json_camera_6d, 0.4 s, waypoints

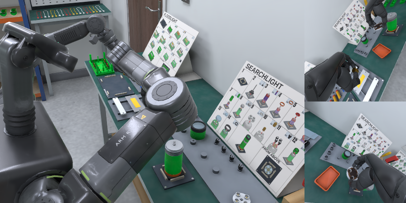R 13 11 1007, 2 85 53, 98 -11 14, 43, tips 15 18 124, 24 75 126, 6 76 125, -10 41 59, -21 41 53. L -108 -112 1178, 0 85 53, -99 -7 12, 4, tips 17 -34 106, 18 -60 108, 6 -45 63, -11 -43 56, -22 -42 51. Base. Camera 1533, 0 -85 -53
{"right": {"position": [0.013, 0.011, 1.007], "rotation": [-0.177, -0.516, 0.838, 0.984, -0.113, 0.138], "gripper": 0.043, "thumb": [0.015, 0.018, 0.124], "index": [0.024, 0.075, 0.126], "middle": [0.006, 0.076, 0.125], "ring": [-0.010, 0.041, 0.059], "little": [-0.021, 0.041, 0.053]}, "left": {"position": [-0.108, -0.112, 1.178], "rotation": [-0.145, 0.521, -0.841, -0.989, -0.074, 0.124], "gripper": 0.004, "thumb": [0.017, -0.034, 0.106], "index": [0.018, -0.060, 0.108], "middle": [0.006, -0.045, 0.063], "ring": [-0.011, -0.043, 0.056], "little": [-0.022, -0.042, 0.051]}, "base": [0.000, 0.000, 0.000]}

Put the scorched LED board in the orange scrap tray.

{"right": {"position": [-0.006, 0.048, 1.089], "rotation": [-0.035, -0.525, 0.851, 0.999, -0.025, 0.025], "gripper": 0.029, "thumb": [0.015, 0.023, 0.124], "index": [0.024, 0.073, 0.125], "middle": [0.006, 0.073, 0.124], "ring": [-0.010, 0.041, 0.060], "little": [-0.021, 0.041, 0.053]}, "left": {"position": [-0.109, -0.112, 1.178], "rotation": [-0.144, 0.520, -0.842, -0.990, -0.074, 0.124], "gripper": 0.000, "thumb": [0.018, -0.040, 0.103], "index": [0.019, -0.053, 0.104], "middle": [0.006, -0.045, 0.063], "ring": [-0.011, -0.043, 0.056], "little": [-0.022, -0.042, 0.051]}, "base": [0.000, 0.000, 0.000]}
